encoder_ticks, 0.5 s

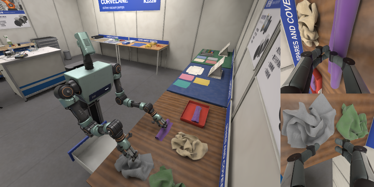R joints 21 -4 108 -4 -106 -2, 573 -217 958, 40 1 -91, 91 1 40, 40, tips 0 -29 146, 12 28 147, -12 28 146. L joints 5 -3 95 -2 -50 0, 625 224 842, 76 0 -64, -64 0 -76, 0, tips 0 2 144, 12 -2 146, -12 -3 146. Torso joints 733. Base. Camera 874 -543 1716, -46 70 -55, 84 55 -2
2289,1997,3280,1999,848,2028,40,0,-29,146,12,28,147,-12,28,146,2106,2019,3132,2021,1475,2046,0,0,2,144,12,-2,146,-12,-3,146,733,0,0,2048

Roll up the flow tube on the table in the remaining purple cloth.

2290,1997,3279,1999,848,2028,40,0,-29,145,12,28,147,-12,28,146,2149,2022,3079,2021,1487,2050,0,0,-7,139,12,7,142,-12,6,142,733,0,0,2048
